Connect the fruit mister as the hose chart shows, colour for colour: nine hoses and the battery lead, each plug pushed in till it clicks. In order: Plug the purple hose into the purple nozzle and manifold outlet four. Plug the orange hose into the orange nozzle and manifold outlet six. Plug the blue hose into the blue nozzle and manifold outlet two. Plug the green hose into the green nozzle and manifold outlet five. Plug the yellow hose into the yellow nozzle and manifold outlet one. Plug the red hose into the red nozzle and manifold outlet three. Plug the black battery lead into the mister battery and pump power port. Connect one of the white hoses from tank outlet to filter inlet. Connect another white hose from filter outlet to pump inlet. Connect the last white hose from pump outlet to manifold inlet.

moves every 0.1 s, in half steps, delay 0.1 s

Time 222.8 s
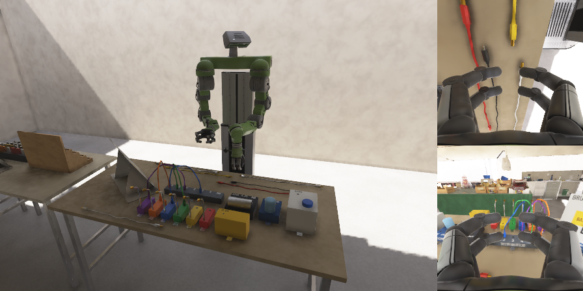C522 R470635610478505403402500522026t519479631i518521631m482521631r482479631e465633745 L524685609506600499532499595026t519521631i518479631m482479631r482522631e559627676

R508516460
R513524440
R515532425499498502500
R514544408494494510500 L499496502
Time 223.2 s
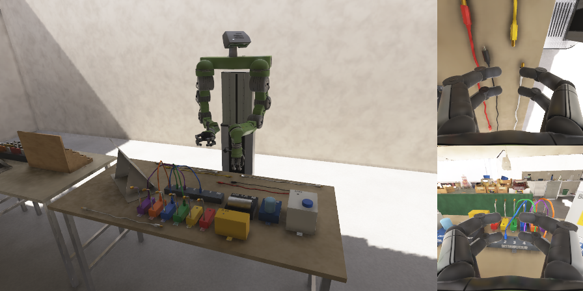C522 R471638602478505403403500522026t519479631i518521631m482521631r482479631e467636738 L524685609506600499532499595026t519521631i518479631m482479631r482522631e559627676

R510558399490490520500 L496492502
R501572398496484530500 L493490503
R490582405507478535500 L492488505
R470594426521474534500 L491486506
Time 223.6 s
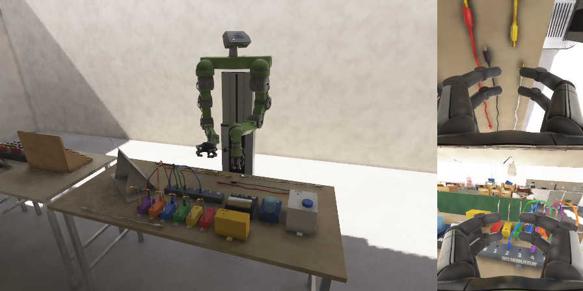C522 R473651579486497401402484515026t519479631i518521631m482521631r482479631e472645715 L523683609506600498532499595026t519521631i518479631m482479631r482522631e559626676

R452604452534474532500 L491484506
R433604487539478533500 L489484507
R418600516540480531500 L486484508
R411588539540480531500 L485484510
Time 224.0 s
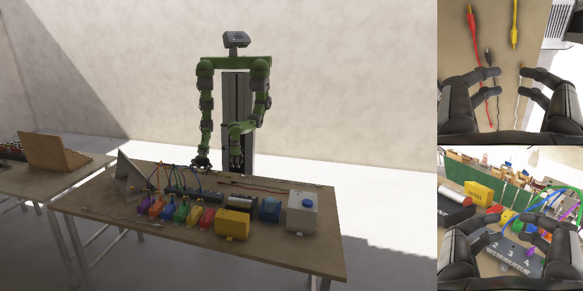C522 R465669570499514401407463495026t519479631i518521631m482521631r482479631e471642707 L522681610506600499532499595026t519521631i518479631m482479631r482522631e558625676

R407572553541482529500 L483486508
R404552570542482530500 L483490508
R405534583544482531500 L481492507
R411518593543480529500 L480496509
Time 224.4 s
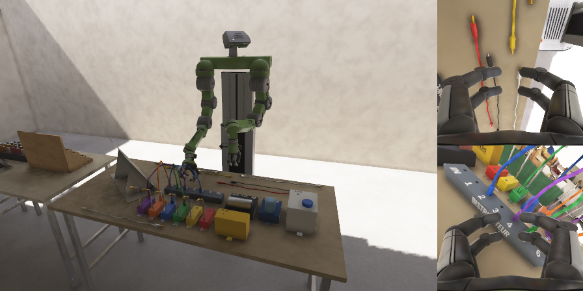C522 R446685580507541409420448470026t519479631i518521631m482521631r482479631e467635706 L518678611506600498532499595026t519521631i518479631m482479631r482522631e557624676

R416508599543480529500 L480500509
R420498604544478527500 L481504507
R426492607547476526500 L484506507
R430488607548474525500 L486510508
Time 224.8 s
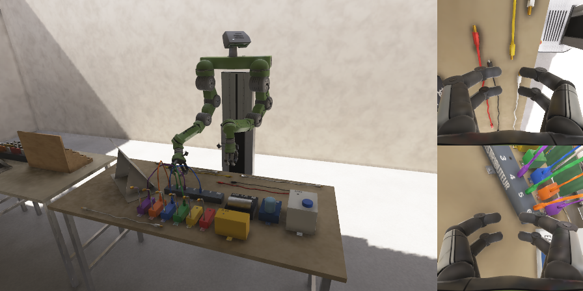C522 R426689604508571430440447440026t519479631i518521631m482521631r482479631e465628709 L513679613506600499532499595026t519521631i518479631m482479631r482522631e555624675

R433488607551474524500 L487512506
R434488608553476521500 L490510505
R438486605554480519500 L490510505
R444484599553486516500 L492510505
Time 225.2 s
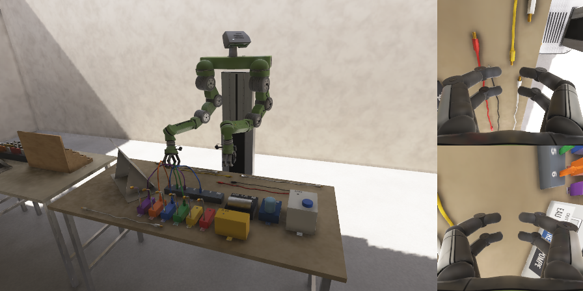C522 R411687627505592460460465415026t519479631i518521631m482521631r482479631e461622707 L511681614506600499532499595026t519521631i518479631m482479631r482522631e555624674

R450484589548490513500 L492510505
R460486574540494511500 L495508504
R468490560533496511500 L495508504
R476492546525498508500 L498506503
